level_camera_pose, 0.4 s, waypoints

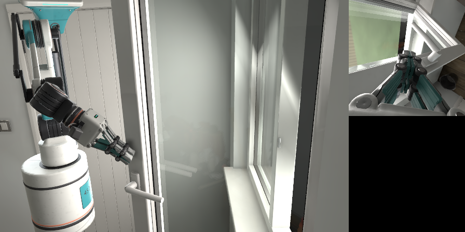R -150 329 729, 75 66 -2, -65 75 15, 0. Camera 1849, -1 29 96, 100 5 0
R463582432575566498435575515000

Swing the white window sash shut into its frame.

R472582445576565496436576515000
